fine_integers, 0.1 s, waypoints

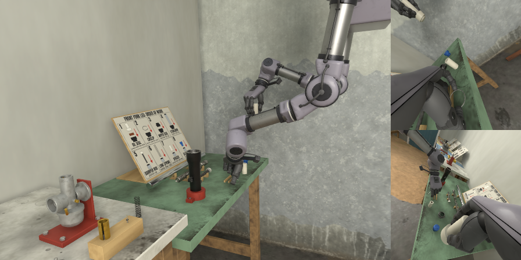R 420 -179 234, -1 2 -100, 50 86 1, 20, tips 15 27 124, 22 61 125, 5 62 124, -12 43 56, -28 40 51. L 415 143 3, 22 -2 -98, -26 96 -8, 22, tips 15 -20 109, 23 -70 109, 5 -44 72, -11 -40 64, -27 -37 58. Base. Camera 21 1157 415, 47 -86 -18, -88 -47 -6
42027,-17897,23429,-8143,-30198,-271,1971,1501,2655,12418,2171,6097,12465,500,6156,12415,-1183,4342,5565,-2768,3984,5066,41529,14288,310,-3890,29022,-715,2163,1538,-2015,10864,2300,-7000,10939,500,-4356,7208,-1137,-4034,6395,-2702,-3736,5803,0,0,0

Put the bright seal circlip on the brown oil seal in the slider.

42033,-17900,23461,-8121,-30171,-280,537,1791,5374,11506,2068,4781,11989,500,4952,11874,-1163,4348,5560,-2747,3991,5059,41562,14340,423,-3924,29049,-695,1762,1554,-2183,10791,2303,-6759,10829,500,-4355,6919,-1137,-4083,6156,-2702,-3785,5609,-26,-23,-7
